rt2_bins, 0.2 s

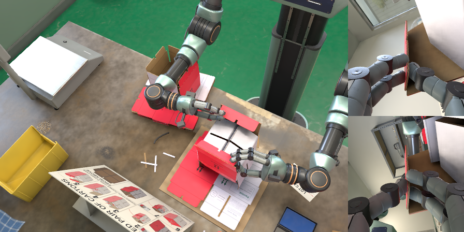R 470 -52 258, -20 98 4, -24 -1 -97, 0, tips 0 -5 144, 12 8 146, -12 8 146. L 588 61 252, 31 -94 14, 46 1 -89, 0, tips 0 8 144, 12 -5 146, -12 -5 146. Base. Camera 943 203 1151, -37 -36 -85, -55 83 -12

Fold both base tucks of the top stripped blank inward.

0 132 128 132 130 92 128 255 128 126 131 128 129 129 128 129 129 123 127 133 126 179 127 254 128 128 128 128 128 128 128 128 128 128 128 128
